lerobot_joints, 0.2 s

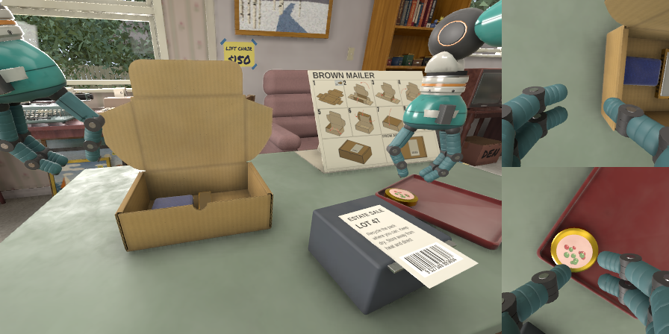R joints 77 86 -70 90 -85 74 -37, 487 -445 74, -2 0 -100, -52 -85 1, 24, tips 0 -22 146, 12 19 147, -12 19 146. L joints 96 63 -74 100 -92 71 -31, 548 153 141, 18 -17 -97, -2 -99 16, 32, tips 0 25 145, 12 -24 146, -12 -24 147. Torso joints 436. Base. Camera 193 -24 249, 89 -24 -39, -26 -97 0
{"right_j1.pos": 76.5, "right_j2.pos": 86.3, "right_j3.pos": -70.4, "right_j4.pos": 90.1, "right_j5.pos": -85.4, "right_j6.pos": 74.3, "right_j7.pos": -36.8, "right_grip.pos": 19, "right_thumb_x.pos": 0.0, "right_thumb_y.pos": -21.6, "right_thumb_z.pos": 145.5, "right_index_x.pos": 11.5, "right_index_y.pos": 19.0, "right_index_z.pos": 146.5, "right_middle_x.pos": -11.5, "right_middle_y.pos": 19.0, "right_middle_z.pos": 146.5, "left_j1.pos": 96.2, "left_j2.pos": 63.0, "left_j3.pos": -74.1, "left_j4.pos": 99.9, "left_j5.pos": -92.1, "left_j6.pos": 71.2, "left_j7.pos": -31.4, "left_grip.pos": 25, "left_thumb_x.pos": 0.0, "left_thumb_y.pos": 25.3, "left_thumb_z.pos": 145.3, "left_index_x.pos": 11.5, "left_index_y.pos": -24.0, "left_index_z.pos": 146.4, "left_middle_x.pos": -11.5, "left_middle_y.pos": -23.6, "left_middle_z.pos": 146.7, "t1.pos": 436.4, "forward.pos": 0.0, "left.pos": 0.0, "turn_left.pos": 0.0}

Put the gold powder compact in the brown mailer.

{"right_j1.pos": 76.2, "right_j2.pos": 85.8, "right_j3.pos": -70.6, "right_j4.pos": 89.6, "right_j5.pos": -85.7, "right_j6.pos": 73.8, "right_j7.pos": -37.4, "right_grip.pos": 29, "right_thumb_x.pos": 0.0, "right_thumb_y.pos": -27.6, "right_thumb_z.pos": 145.5, "right_index_x.pos": 11.5, "right_index_y.pos": 25.0, "right_index_z.pos": 146.5, "right_middle_x.pos": -11.5, "right_middle_y.pos": 25.0, "right_middle_z.pos": 146.5, "left_j1.pos": 96.2, "left_j2.pos": 63.0, "left_j3.pos": -74.1, "left_j4.pos": 99.9, "left_j5.pos": -92.1, "left_j6.pos": 71.2, "left_j7.pos": -31.4, "left_grip.pos": 25, "left_thumb_x.pos": 0.0, "left_thumb_y.pos": 25.3, "left_thumb_z.pos": 146.0, "left_index_x.pos": 11.5, "left_index_y.pos": -23.5, "left_index_z.pos": 146.1, "left_middle_x.pos": -11.5, "left_middle_y.pos": -24.0, "left_middle_z.pos": 146.8, "t1.pos": 436.4, "forward.pos": 0.0, "left.pos": 0.0, "turn_left.pos": 0.0}
